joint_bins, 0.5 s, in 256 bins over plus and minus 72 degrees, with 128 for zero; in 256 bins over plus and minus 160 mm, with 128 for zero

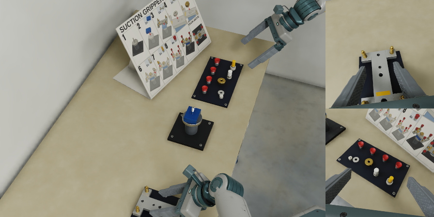R joints 82 81 -86 133 -116 51 35, 563 -342 984, 61 29 -74, 42 -91 -1, 128. L joints 84 63 -100 123 -145 61 77, 662 333 913, 71 -1 -71, -1 -100 0, 62. Torso joints 682. Base. Camera 428 942 2062, 23 -63 -75, -94 -35 1

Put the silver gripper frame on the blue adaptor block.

128 128 128 128 128 128 128 255 126 128 128 128 126 127 129 124 128 128 128 128
